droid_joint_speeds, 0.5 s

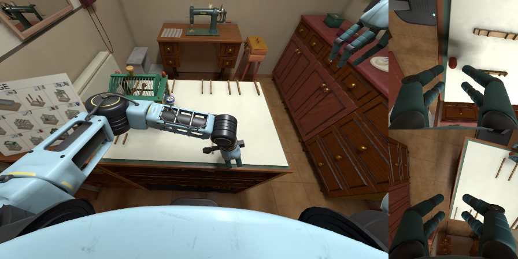R joints 121 51 -101 56 -82 111 83, 524 -441 351, 0 0 -100, -19 98 0, 32, tips 19 -24 131, 19 24 131, -19 24 131, -19 -24 131. L joints 76 5 -96 104 68 -67 -73, 320 -149 58, 3 -34 -94, 100 10 0, 32, tips 18 24 131, 19 -24 131, -19 -24 131, -19 24 131. Torso joints 736. Base. Head 2 57. Camera 124 0 562, 54 2 -84, 3 -100 0

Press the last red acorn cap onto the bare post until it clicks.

[0.00, 0.00, 0.00, 0.00, 0.00, 0.00, 0.00, 0.71, 0.000, 0.000, 0.000, 0.000, 0.000, 0.000, 0.000, 0.000, 0.000, 0.000, 0.000, 0.000, -0.05, -0.04, -0.04, -0.08, -0.04, 0.04, -0.02, 0.85, 0.000, -0.017, 0.000, 0.000, 0.019, 0.000, 0.000, 0.020, 0.000, 0.000, -0.016, 0.000, 0.000, 0.000, 0.000, 0.000, 0.00, 0.00]
